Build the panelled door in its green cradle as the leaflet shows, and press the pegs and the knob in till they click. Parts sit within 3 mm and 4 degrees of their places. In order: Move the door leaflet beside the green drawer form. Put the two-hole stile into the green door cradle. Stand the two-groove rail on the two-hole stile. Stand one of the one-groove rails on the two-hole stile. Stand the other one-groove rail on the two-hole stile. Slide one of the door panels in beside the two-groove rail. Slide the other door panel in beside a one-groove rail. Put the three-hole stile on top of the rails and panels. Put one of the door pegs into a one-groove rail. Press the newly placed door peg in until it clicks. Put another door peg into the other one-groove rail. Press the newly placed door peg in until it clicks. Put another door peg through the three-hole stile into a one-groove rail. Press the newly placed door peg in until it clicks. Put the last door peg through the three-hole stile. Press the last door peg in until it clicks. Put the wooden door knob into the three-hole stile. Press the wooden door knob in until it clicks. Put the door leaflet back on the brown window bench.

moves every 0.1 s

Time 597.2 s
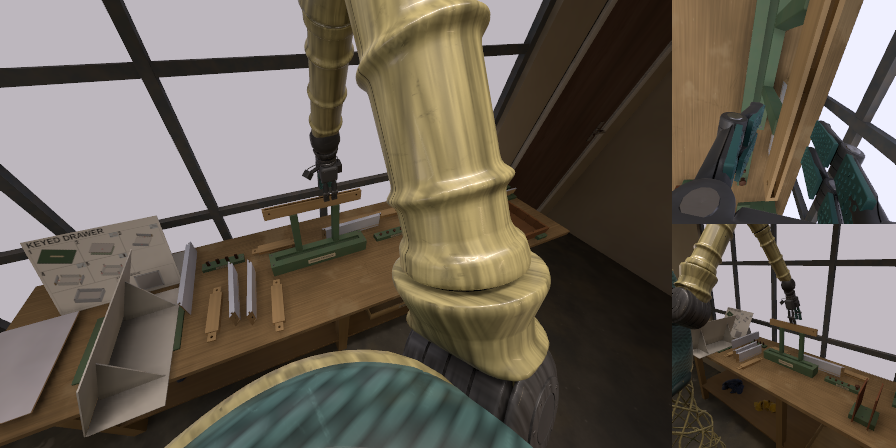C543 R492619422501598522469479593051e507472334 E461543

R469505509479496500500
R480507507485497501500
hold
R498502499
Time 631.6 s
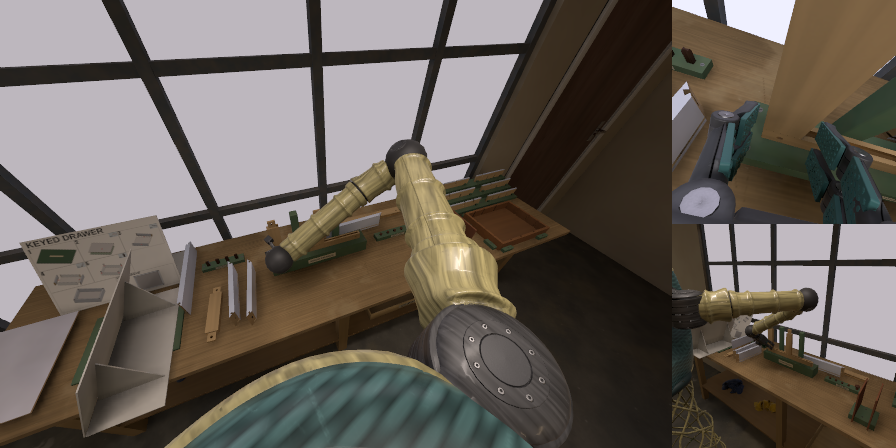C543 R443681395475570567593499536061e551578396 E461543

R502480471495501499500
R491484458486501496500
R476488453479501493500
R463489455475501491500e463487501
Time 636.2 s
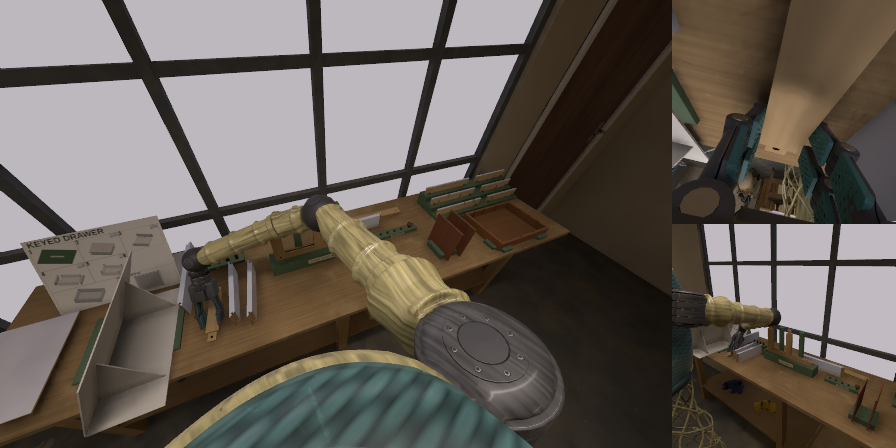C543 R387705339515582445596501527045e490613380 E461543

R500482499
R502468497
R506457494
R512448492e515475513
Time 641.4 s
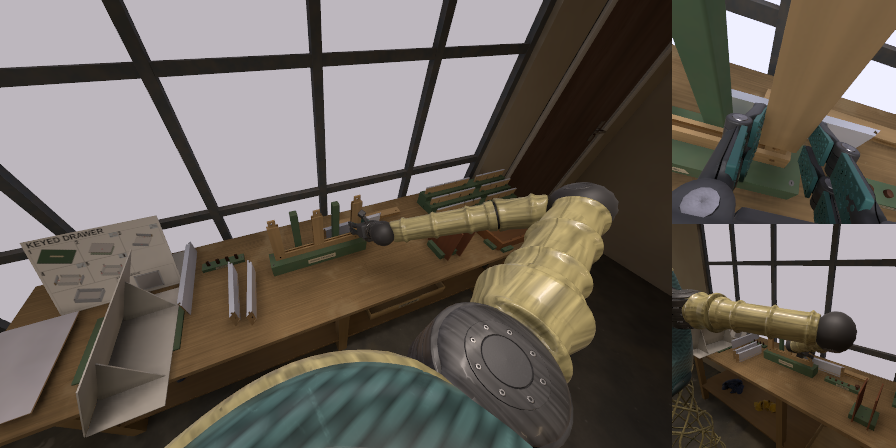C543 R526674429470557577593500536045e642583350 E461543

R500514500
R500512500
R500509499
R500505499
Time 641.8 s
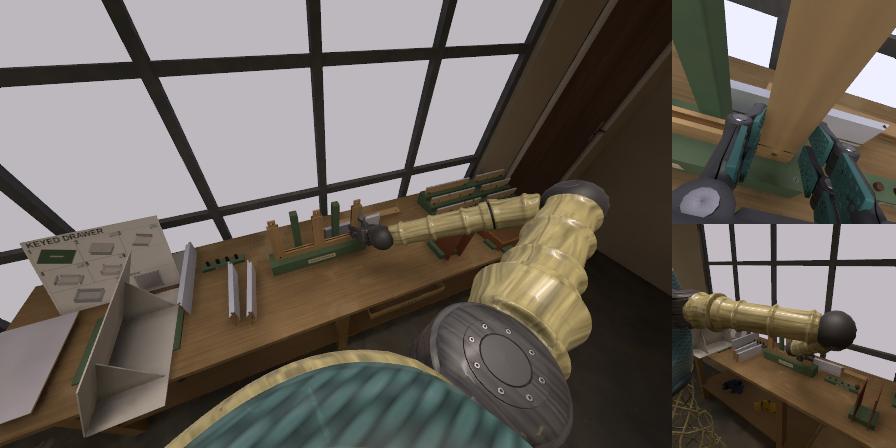C543 R526679429470557577593500536045e640583352 E461543

hold
hold
hold
hold
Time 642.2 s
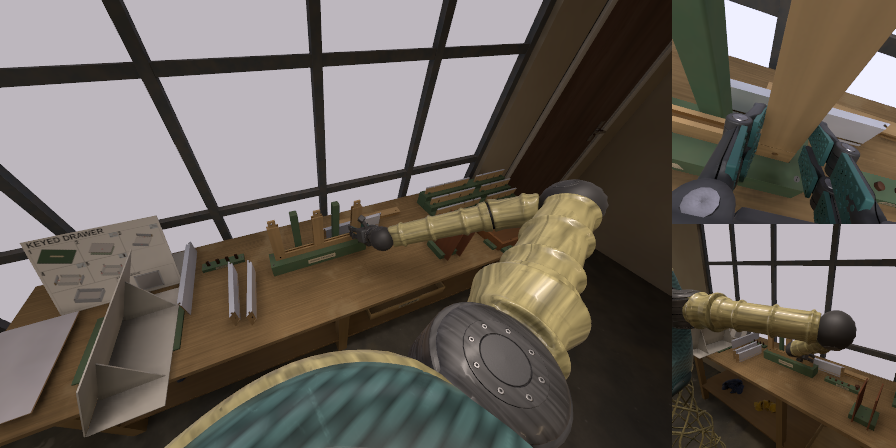C543 R526679429470557577593500536045e639583352 E461543

hold
R499500499499500500515
hold
hold
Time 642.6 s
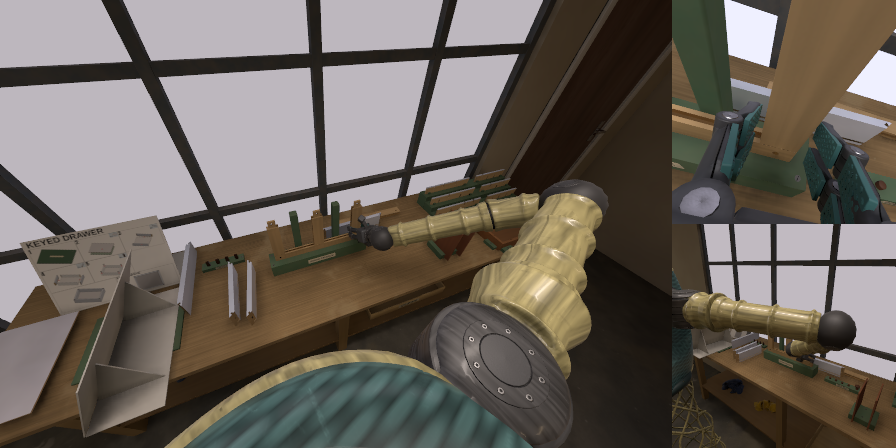C543 R526679429470557576593501536060e639583352 E461543

hold
R502496495
R505489485
R515485478e521498476
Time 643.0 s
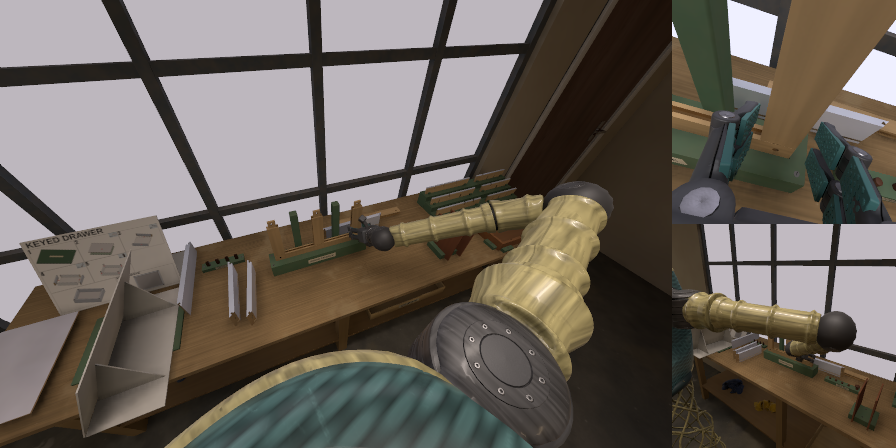C543 R527678426470557576593501536060e642583349 E461543

R528487476e528497463
R539492479
R544495483
R542499487
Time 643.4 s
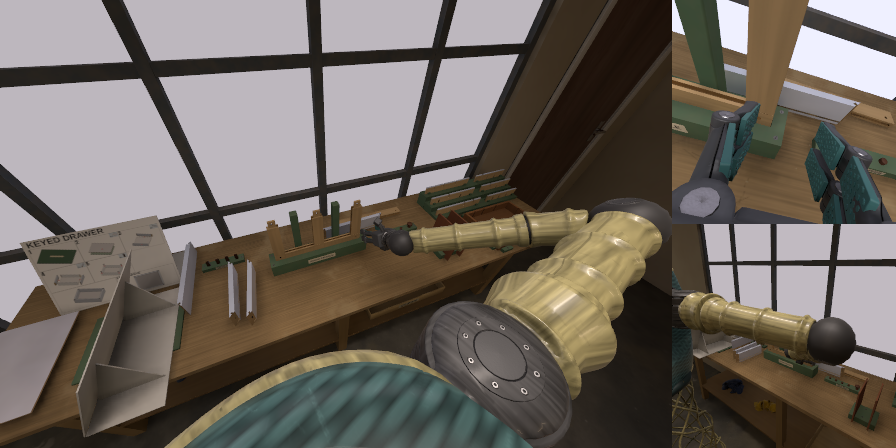C543 R542674418470557576593501536060e655582331 E461543

R534500490
R522500493
R510500497
hold
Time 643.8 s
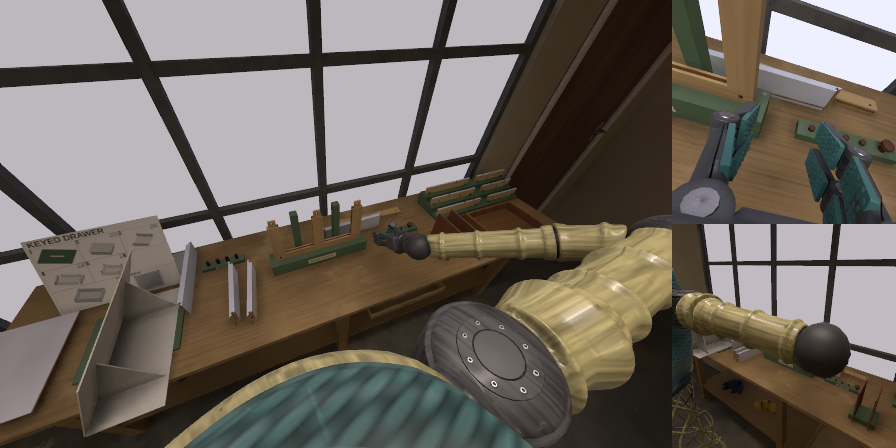C543 R553674415470557576593501536060e661581320 E461543

hold
R499499500
R499499499
B501500497
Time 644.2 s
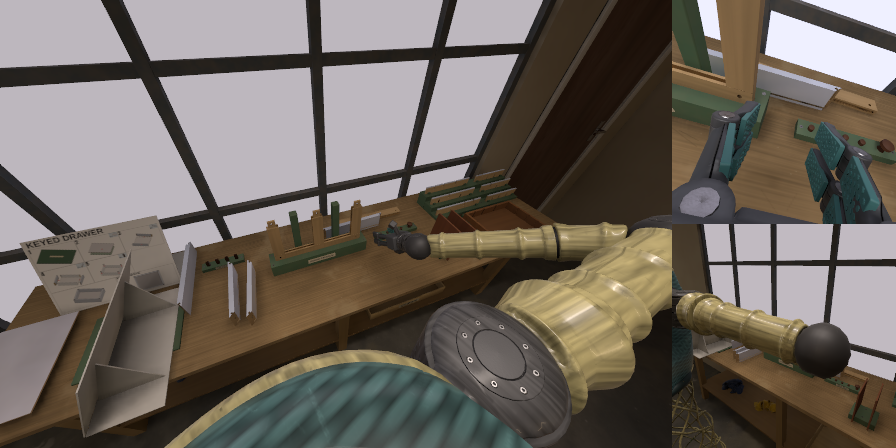C543 R553674415470557576593501536060e661581319 E461543

B502500486
B504500471
R502499499 B506500457
B508500445
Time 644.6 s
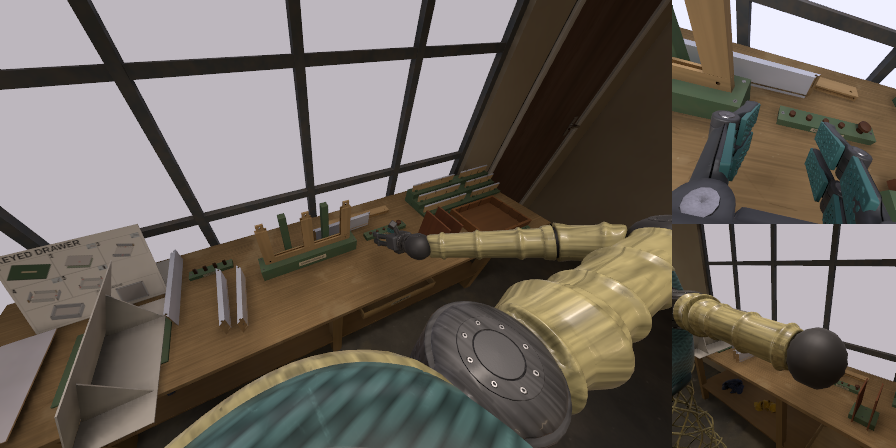C543 R553674415470557576593501536060e661581319 E461543

R501499499 B510499436
B511499430
R500500499 B511499429
B510499431
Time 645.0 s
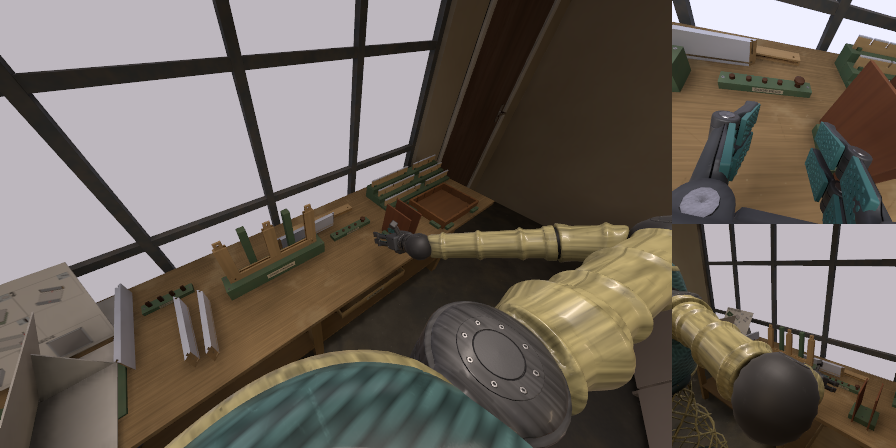C543 R553674414470557576593501536060e661581319 E461543

B510499434
B509500443
B507500454
R498499500 B504500467
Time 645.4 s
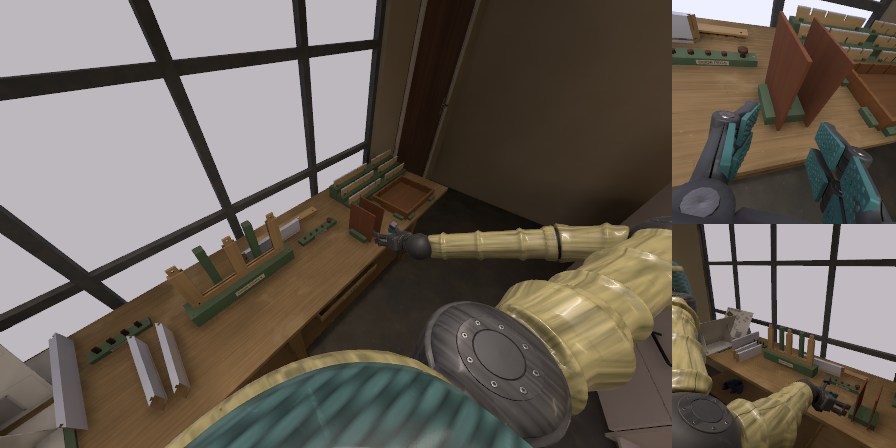C543 R553674414470557576593501536060e661581318 E461543

R498499500 B502500482
R497499499
R496499500
hold
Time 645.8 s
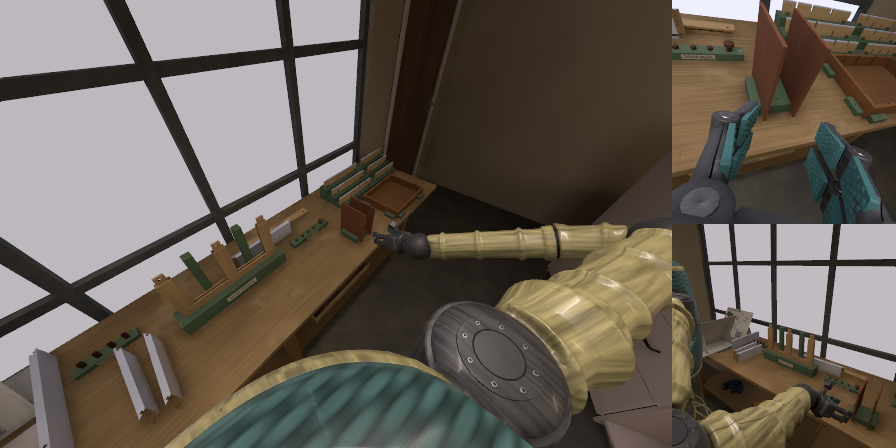C543 R552674414470557576593501536060e661581319 E461543

hold
hold
hold
R500500500
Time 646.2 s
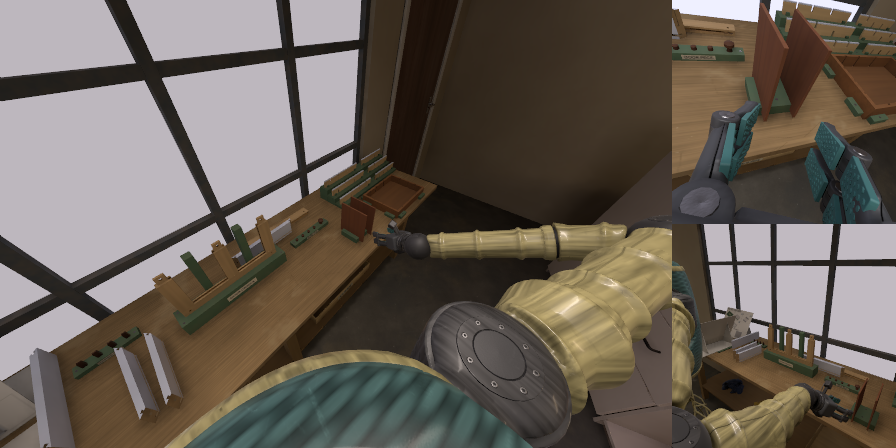C543 R552674415470557576593501536060e661581320 E461543

hold
hold
E502500
E519499
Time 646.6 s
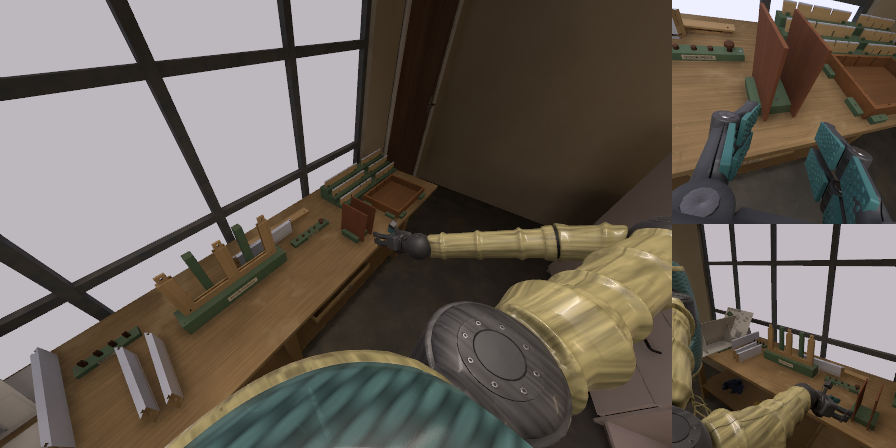C543 R554674414471557577594501535060e662581318 E462543

E548497
E580495
E602493
E606493
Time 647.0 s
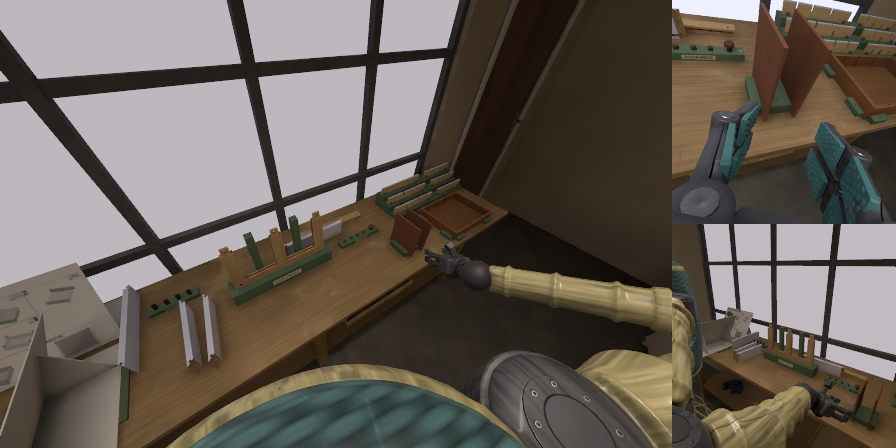C542 R612674387497557582600501503060e683582261 E481542

E589494
E557496
hold
hold
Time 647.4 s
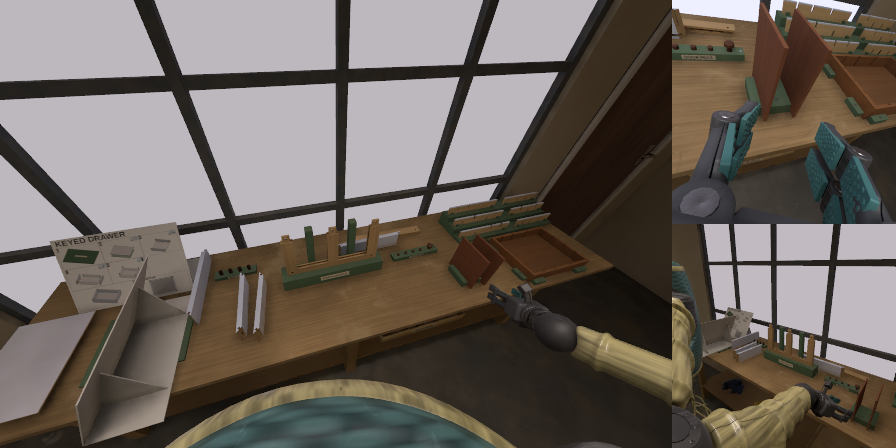C541 R648675355518557580598501478060e686582215 E495541

hold
hold
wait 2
R498488505494497500500
R496477511488494500497
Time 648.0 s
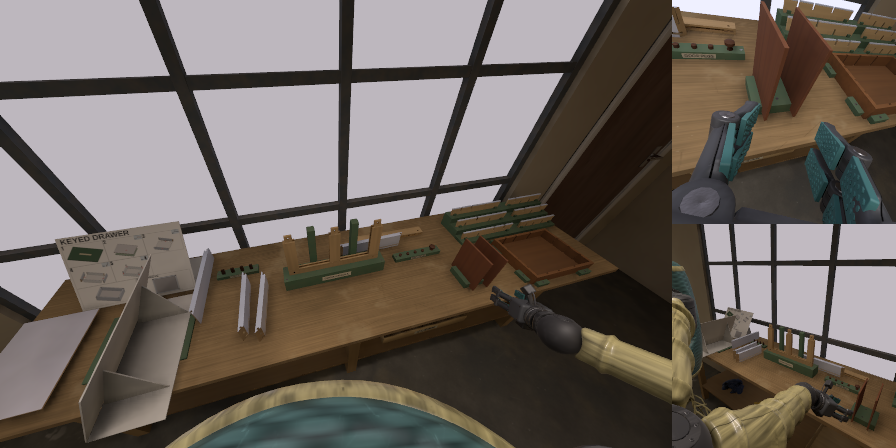C541 R649673355517560578598500479060e685580215 E495541

R497476517485493500500
R500479522485493500500
R502480524485493500500
R504482527484493500500
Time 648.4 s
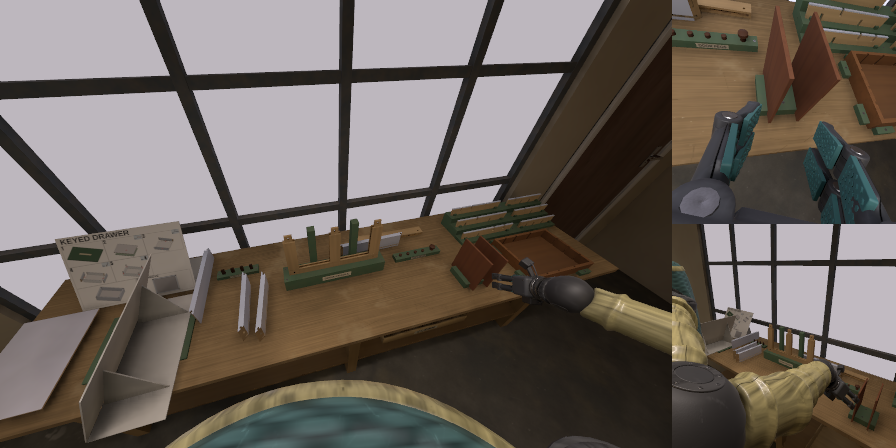C541 R650663363509576565599496490057e687574223 E495541

R507483530483492501500
R508483534482491501496
R511483541480490500500
R514482548477489500494
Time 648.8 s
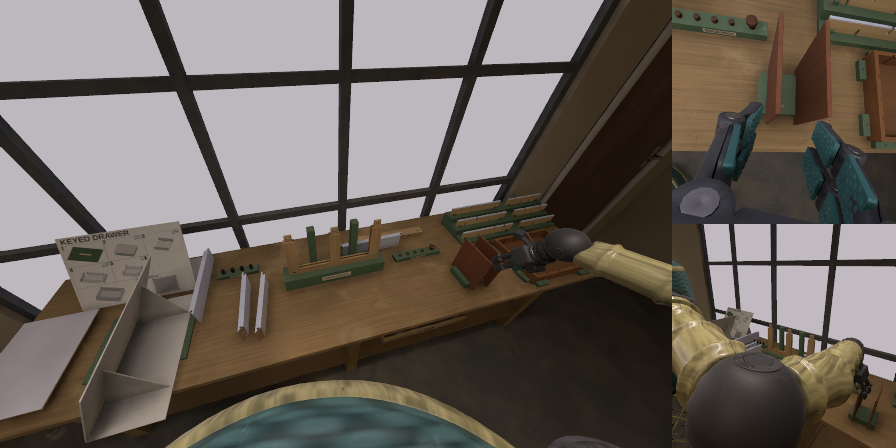C541 R653656379502590543600496504053e687577242 E495541

R515481551476489500500
R515482550477489500500
R515485545479491500500
R513486538483492499500e479510567
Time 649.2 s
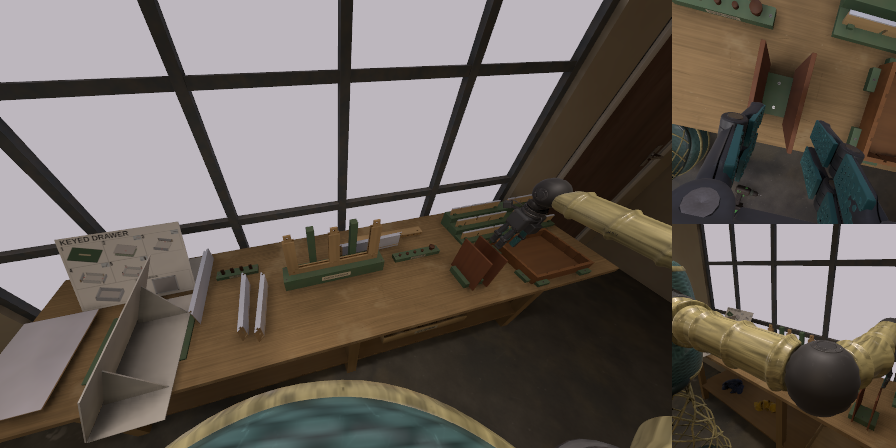C541 R660649399495599510598503521050e680582275 E495541

R508490526489495498500
R502496510495498498500
R499497501
hold
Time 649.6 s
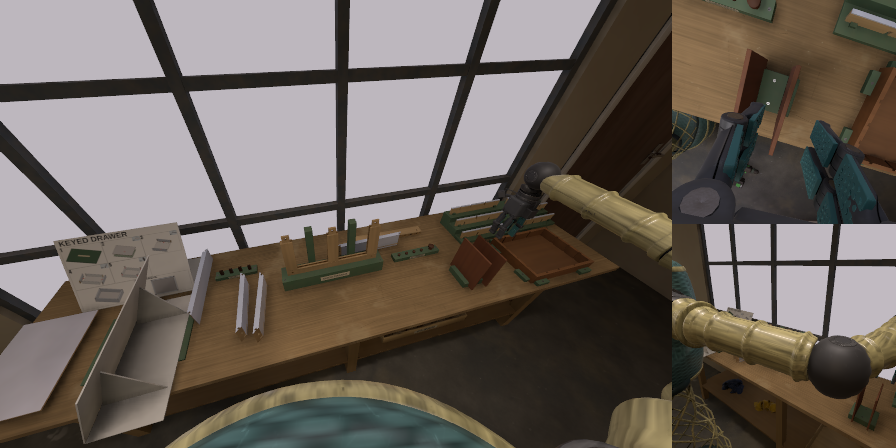C541 R660646406495600499597505526050e673584287 E495541

hold
hold
hold
R496500498
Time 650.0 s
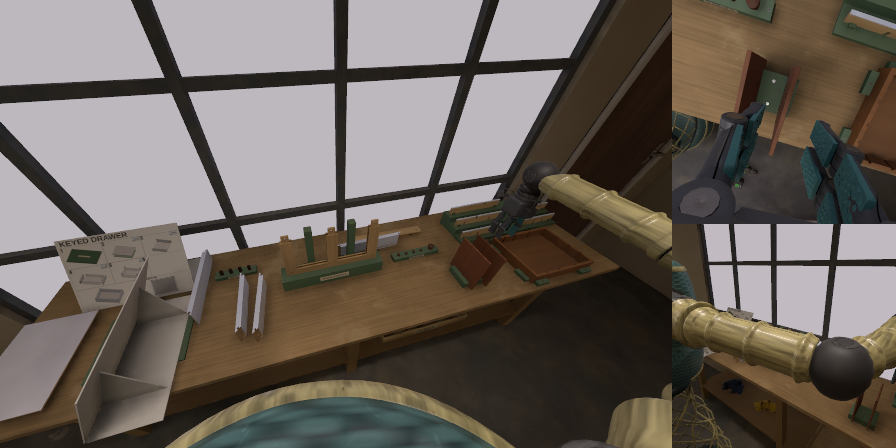C541 R659646406496600499597504525050e672584286 E495541

R495500498
hold
hold
hold
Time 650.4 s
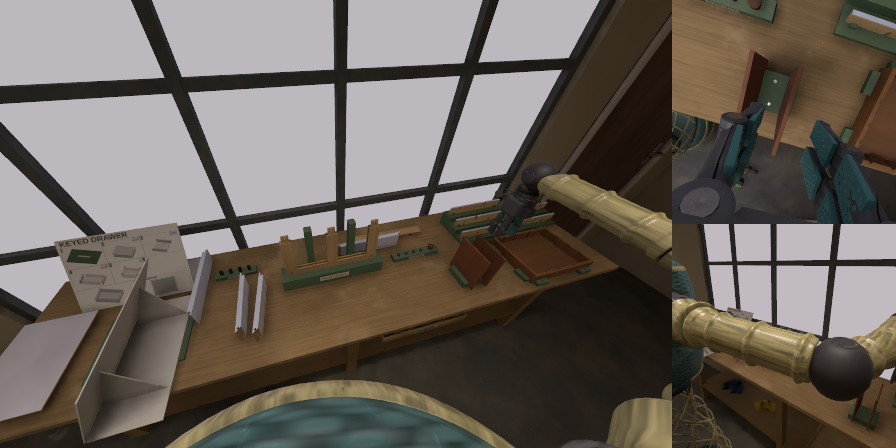C541 R658646406496600500597504525050e672584286 E495541

R497509507500500500490
R495519516500500500475
R493529524
R493533526500500500496
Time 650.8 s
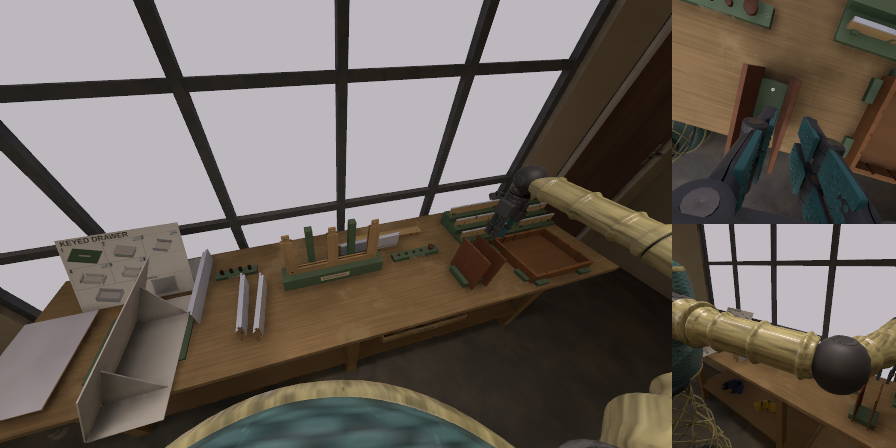C541 R657653412496600499597504525025e671586293 E495541

R494532516
R498527504
R501518498
R501510499
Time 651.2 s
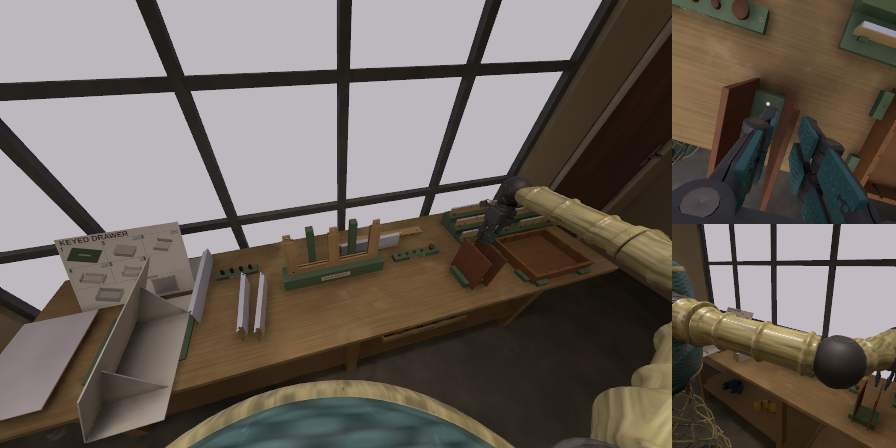C541 R658664417496600499597504525024e670589298 E495541

R501506500
hold
hold
R501499499501500500476
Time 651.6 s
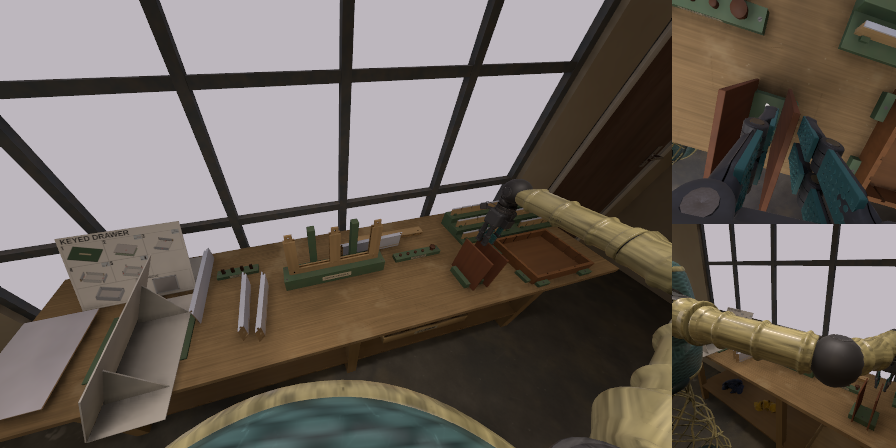C541 R659666417496600499597504525024e671589298 E495541

hold
hold
hold
hold
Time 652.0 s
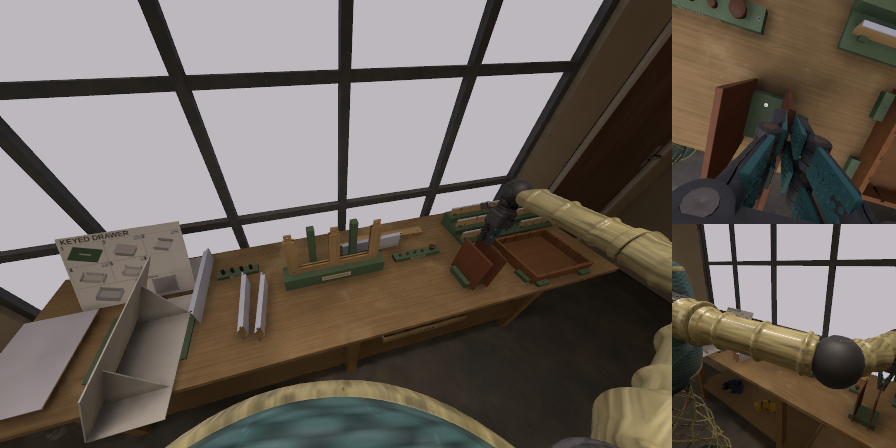C541 R659666416496600500597504525007e671589298 E495541

hold
hold
hold
R499499500
hold
